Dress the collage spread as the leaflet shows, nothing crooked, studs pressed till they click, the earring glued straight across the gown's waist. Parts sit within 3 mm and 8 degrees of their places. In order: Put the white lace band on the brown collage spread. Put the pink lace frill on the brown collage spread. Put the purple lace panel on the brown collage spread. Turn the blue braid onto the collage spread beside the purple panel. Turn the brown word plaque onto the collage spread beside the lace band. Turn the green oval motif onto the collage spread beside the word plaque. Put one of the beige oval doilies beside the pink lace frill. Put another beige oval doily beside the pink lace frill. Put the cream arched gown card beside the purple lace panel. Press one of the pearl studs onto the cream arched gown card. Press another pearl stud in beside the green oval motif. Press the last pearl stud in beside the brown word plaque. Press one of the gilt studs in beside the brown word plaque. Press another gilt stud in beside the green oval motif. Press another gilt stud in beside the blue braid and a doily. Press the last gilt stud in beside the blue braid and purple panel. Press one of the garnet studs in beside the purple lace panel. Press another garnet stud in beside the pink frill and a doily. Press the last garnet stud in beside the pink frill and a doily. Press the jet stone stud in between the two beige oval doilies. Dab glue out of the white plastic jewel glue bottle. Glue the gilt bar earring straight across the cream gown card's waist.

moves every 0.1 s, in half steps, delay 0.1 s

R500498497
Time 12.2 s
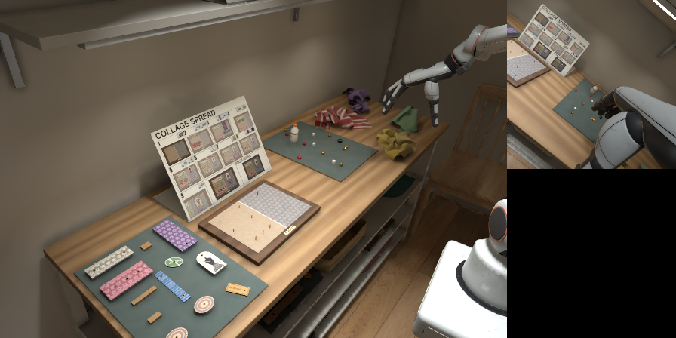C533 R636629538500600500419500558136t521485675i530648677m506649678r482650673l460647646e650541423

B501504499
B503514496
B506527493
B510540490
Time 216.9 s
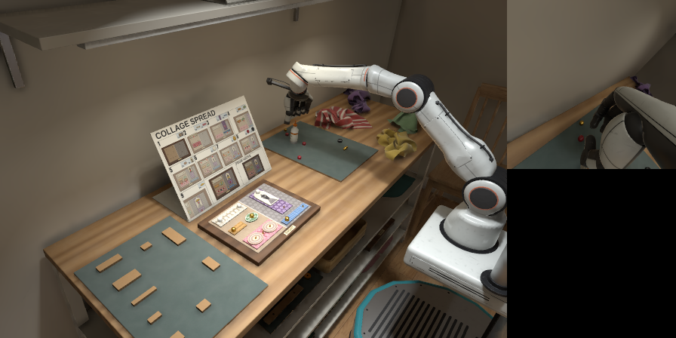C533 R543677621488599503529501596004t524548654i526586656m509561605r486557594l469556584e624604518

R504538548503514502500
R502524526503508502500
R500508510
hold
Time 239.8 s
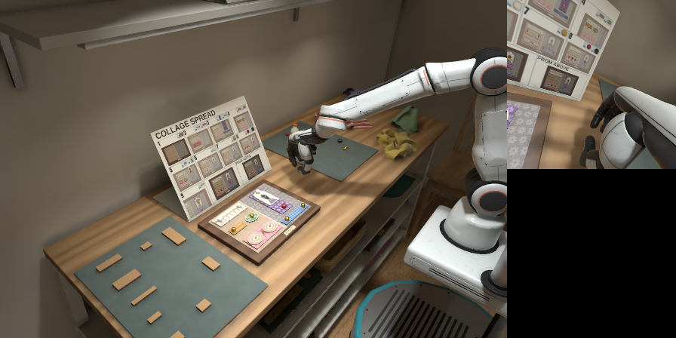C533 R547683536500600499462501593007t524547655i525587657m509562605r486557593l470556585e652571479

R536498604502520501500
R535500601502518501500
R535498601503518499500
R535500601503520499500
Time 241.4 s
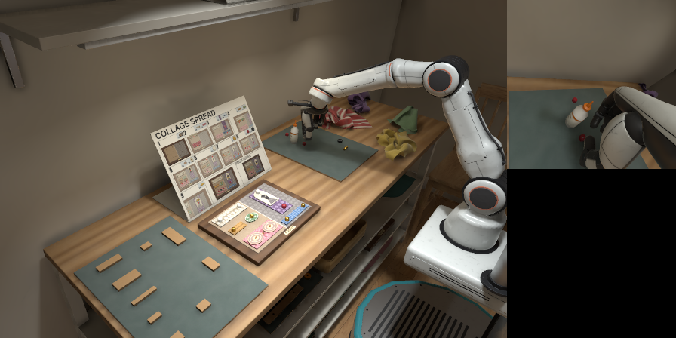C533 R561685602500600500499500600006t524547655i525587657m509562605r486557593l470556585e639584505

hold
hold
R498498499
hold
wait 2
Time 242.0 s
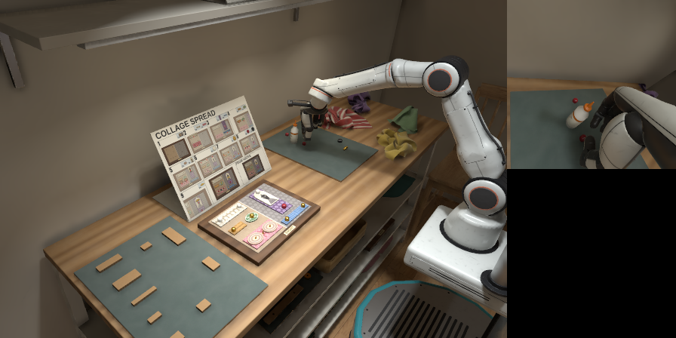C533 R561685602500600500499500600006t524547655i525587657m509562605r486557593l470556585e639584505

R503514499
R503530499
R503536499500502500500
R503528499
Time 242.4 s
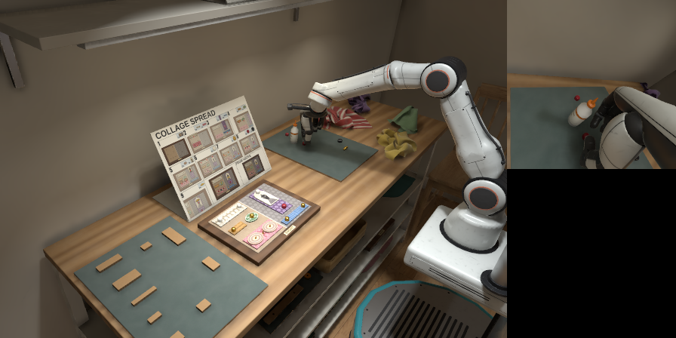C533 R561690602500600500500500600006t524547655i525587657m509562605r486557593l470556585e638585506

R503520499
R503514499
R501508498
hold
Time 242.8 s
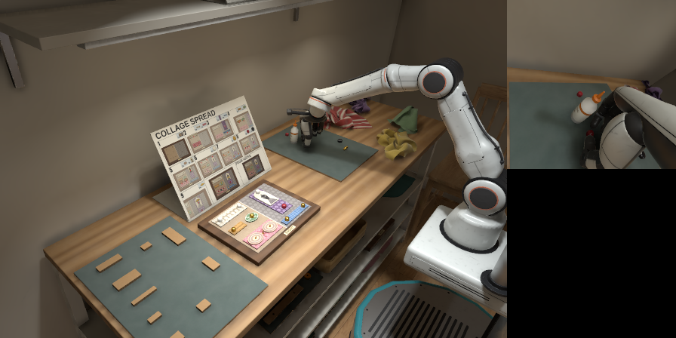C533 R561694602500600500500500600006t524547655i525587657m509562605r486557593l470556585e637586507

hold
R503496499
hold
hold
hold
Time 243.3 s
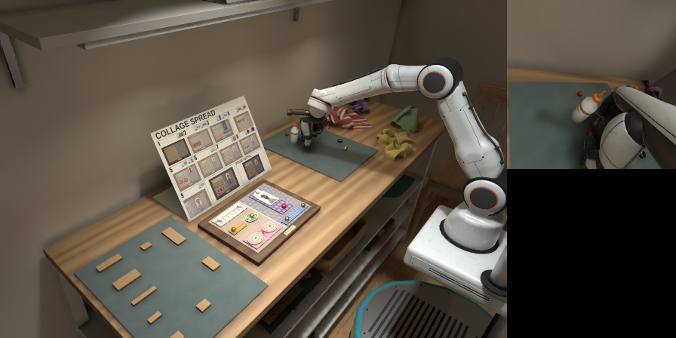C533 R561695602500600500500500600006t524547655i525587657m509562605r486557593l470556585e637586507

R503498499
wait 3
Rt500505500i501495500
hold
Ri501495500
Rt500503500i500495500
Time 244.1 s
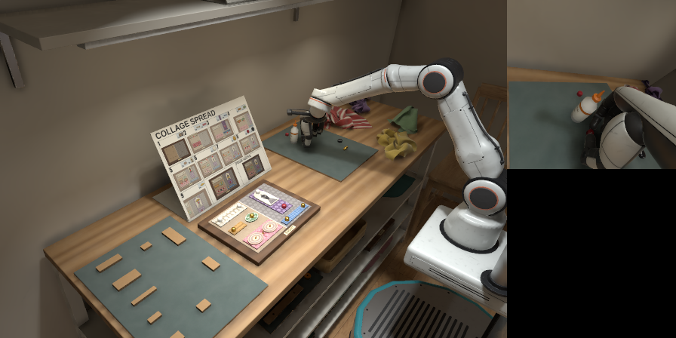C533 R561695602500600500500500600001t524551655i526583657m509562605r486557593l470556585e637586507

Rt500500499i500498499l501500499
Rt500502498i500497498m500500497r500500498l501500497
Rm500500496r500500496l501500496
Rt501504498i501496498m500500495r500500496
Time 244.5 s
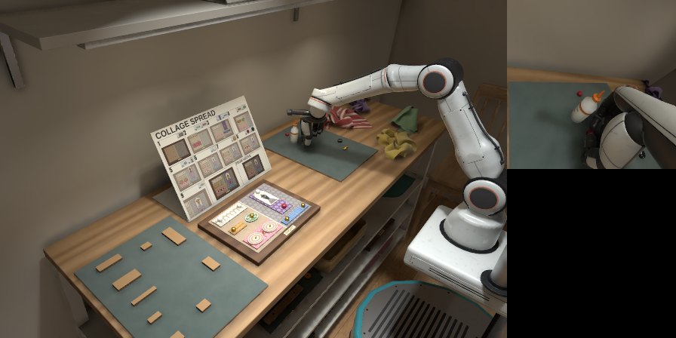C533 R561695602500600500500500600000t524551654i526581656m509562604r486557592l470556583e637586507

Rm500500496r500501496l500501497
Rt501505498i501495498m500500496r500501497l500501497
Rm500500496r500501497l500501497
R503486499t500504499i500496499m500500496r500501496l500501497
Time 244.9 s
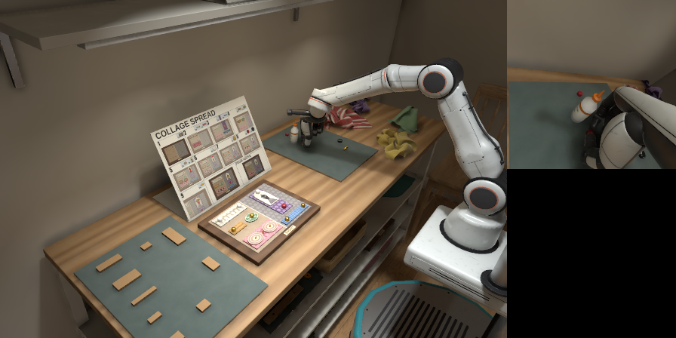C533 R561695602500600500500500600000t525551654i526581656m509562598r486558587l470557579e637586507

R504464498m500500496r500501496l500501497
R510450485m500500496r499501496l500501497
R524452461500498500500i501496498m500501496r499501497l500501497
R518464435500496500500
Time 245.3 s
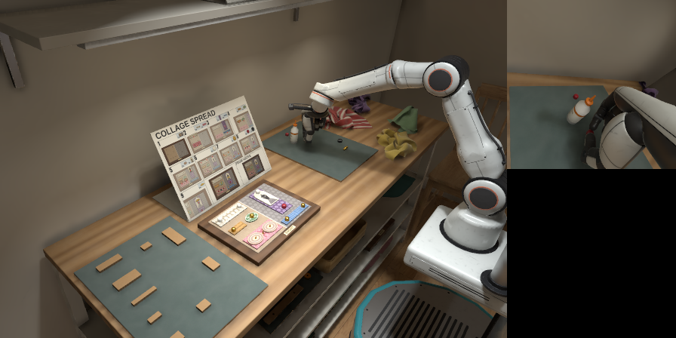C533 R563687599499600500500500600000t525551655i526581657m509562593r486559583l469558575e639584505

R494482412500494500500t500504498i501495497m500501498r500502498
R473496400498494499500t500505498i501494497m500501498r500502498l501500499
R465500399498492499500t500506497l500500498
R462500399498492499500t500507497i501493496
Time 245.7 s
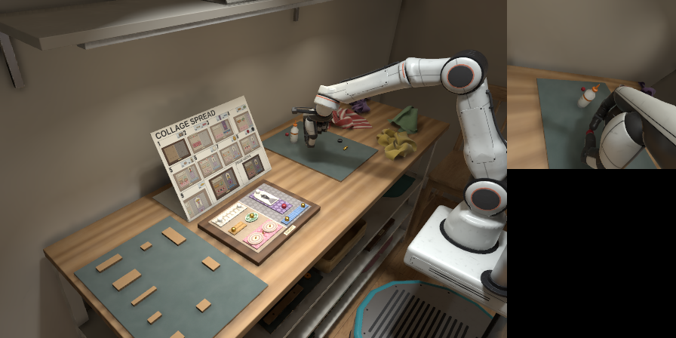C533 R562684583499600501496499600000t525551655i526581657m509563591r486560581l469559574e645577495

R460500398498492499500t500508497i501492496
R462500399498492499500t501509496i502491495m500500499r500501499
R462500399498490499500
R462500399497490501500
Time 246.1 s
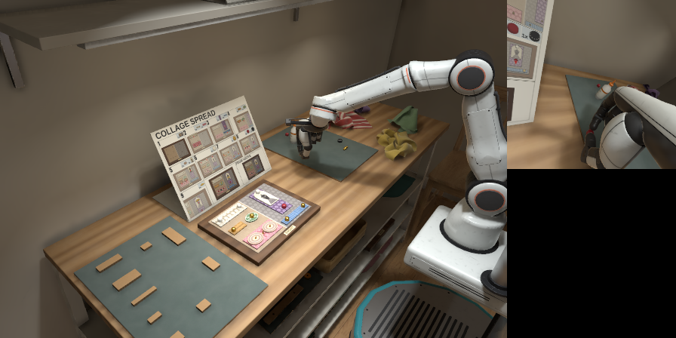C533 R552684559500600502490498599000t525551655i526581657m509564589r486561580l468559572e645575487

R461498401497492501500t500509496
R460500398496492499500
R460500398497492501500
R462500402497492501500
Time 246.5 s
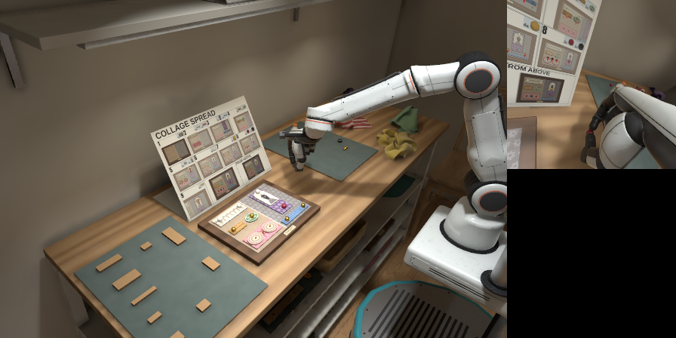C533 R543684537499600501483499599000t525551655i526581657m509564589r486561579l468559572e644575481

R462500399498490499500
R461498401498490499500
R459498400497492501500
R462500402497492501500
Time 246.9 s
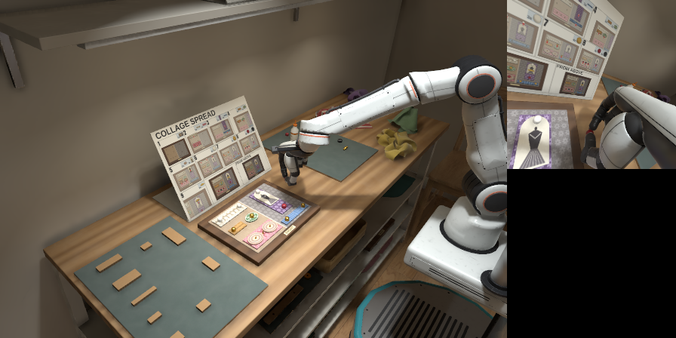C533 R534684515500600502477498597000t525551655i526581657m509564589r486561579l468559572e641575475

R461500401497490501500
R462498399497490501500
R462498399497492501500
R462498402497492501500
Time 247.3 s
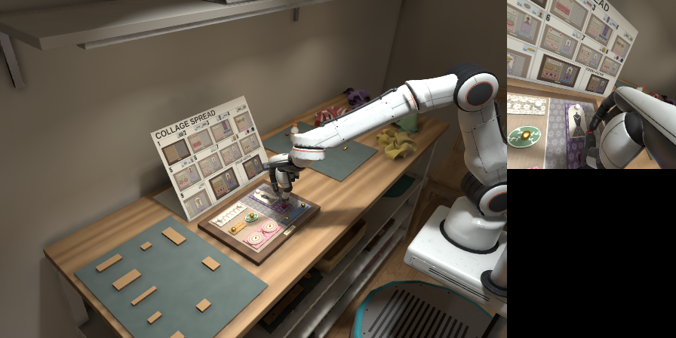C533 R526684493500600501471499596000t525551655i526581657m509564589r486561579l468559572e636578469

R461500401497492501500
R461500401497490501500
R461498401497490501500
R463498405499492502500
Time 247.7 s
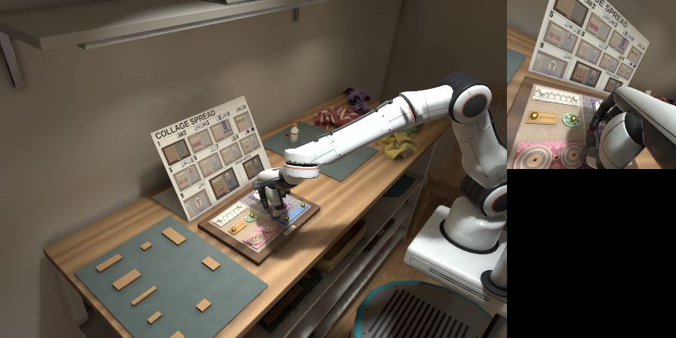C533 R517684471500600501465499594000t525551655i526581657m509564589r486561579l468559572e629582462

R465498409499492502500
R471502422497492501500
R479506445
R489508471
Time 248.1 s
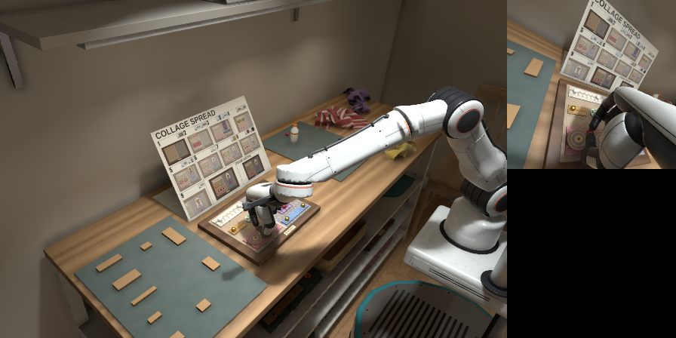C533 R510685452500600501460499592000t525551655i526581657m509564589r486561579l468559572e623589454

R497504491499498502500
hold
Rt499506497i501493496l501501500
Rt499503498i501495497
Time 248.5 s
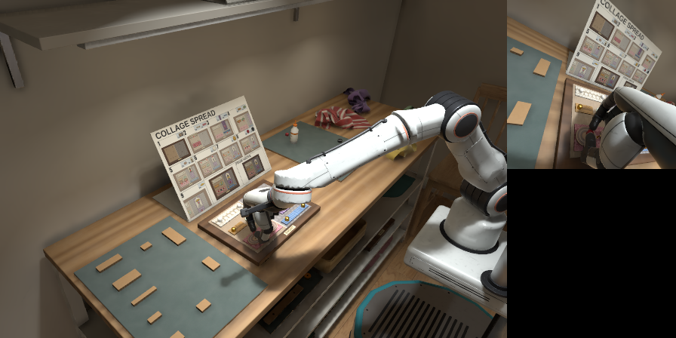C533 R509686450500600500459499591000t525551655i526581657m509564589r486561579l468559572e621590452

hold
R502502501m500500501r499500500l501499501
R503504499i500496498
R503506499
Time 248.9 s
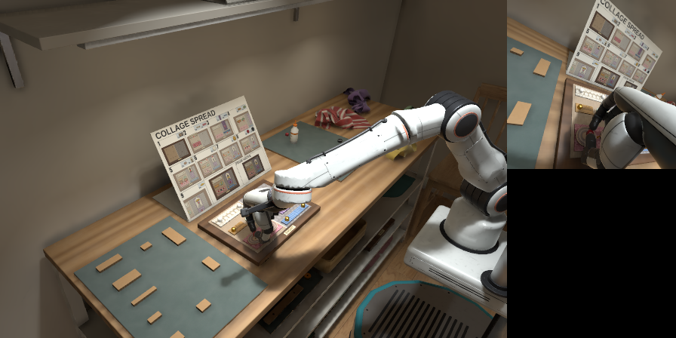C533 R509686450499600500459500591000t524551654i526581656m509564589r486561580l469559572e621590452

R502506501
R502506501
hold
R503500499
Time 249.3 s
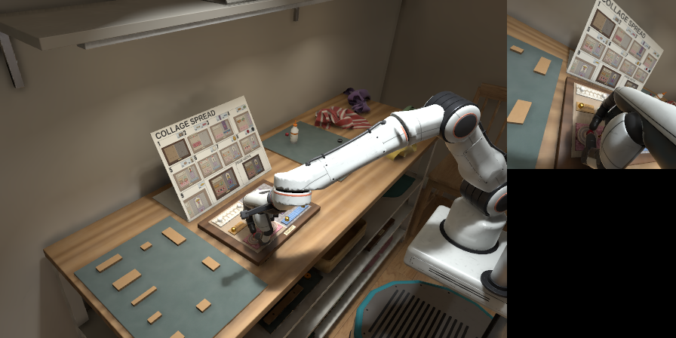C533 R509688450499600500459500591000t524551654i526581657m509564590r485561580l469559573e620591452

hold
hold
hold
R503500499t501507498i501493497m500500501r500499501l501500501
R503504499t501509496i502491495
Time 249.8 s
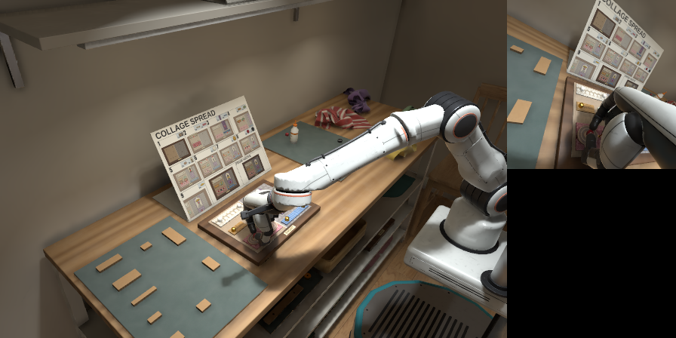C533 R509688450499600500459500591000t524551654i526581657m509564590r485561580l469559573e620591452

R502508501r500500499
R502510501t501509496i502490495m500500499l500501499
R502516501t501512495i502488494
R503520499t502514494i503486493
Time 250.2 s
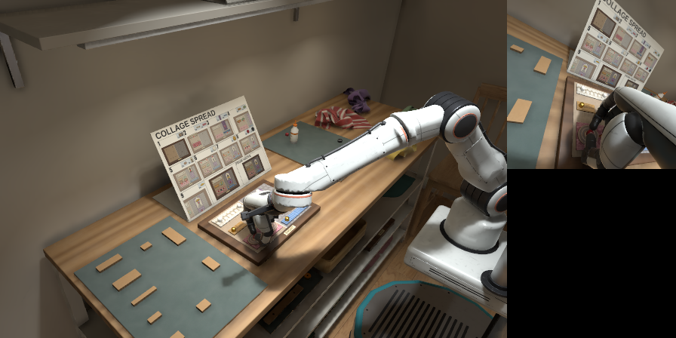C533 R509689450499600500459499591000t524551654i526581656m509564590r485561580l469559573e620591452

R503520499t502516493i503484492
Rt503518492i503483491
R501510498t503520491i503481490
R503502499t504521490i504480489
